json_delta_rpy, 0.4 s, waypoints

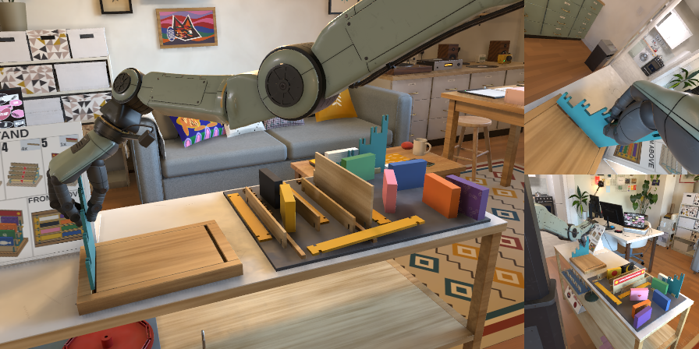R 788 -293 129, 10 -10 -99, 86 51 4, 0, tips 20 45 148, 26 65 150, 5 63 148, -16 59 145. Base. Camera 421 419 469, 2 -94 -35, -100 -1 -4

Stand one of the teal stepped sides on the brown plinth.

{"arm": {"position": {"x": 1.0, "y": -2.8, "z": -6.7}, "rotation": {"roll": -0.1, "pitch": -0.1, "yaw": 0.1}, "thumb": {"thumb_x": -1.1, "thumb_y": 23.0, "thumb_z": -9.0}, "index": {"index_x": -0.3, "index_y": -18.0, "index_z": -7.8}, "middle": {"middle_x": 0.7, "middle_y": -3.5, "middle_z": -1.5}, "ring": {"ring_x": 1.3, "ring_y": -3.2, "ring_z": -1.3}}, "base": {"forward": 0.2, "left": 0.0, "turn_left": 0.0}}
